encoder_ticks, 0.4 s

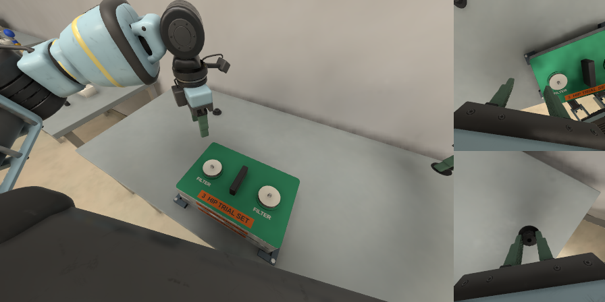R joints 116 54 -85 50 -93 91 156, 594 -553 910, 0 0 -100, 34 -94 0, 26. L joints 124 38 -80 105 98 -102 17, 487 170 1008, -1 0 -100, -77 -64 0, 61. Torso joints 389. Base. Camera 194 19 1286, 61 16 -78, 25 -97 0
3365,2657,1082,2613,990,3085,3823,26,3453,2484,1135,3238,3159,889,2246,61,389,0,0,2048

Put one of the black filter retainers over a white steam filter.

3446,2683,1099,2722,984,3190,3706,1,3453,2484,1135,3238,3159,889,2247,61,389,0,0,2048
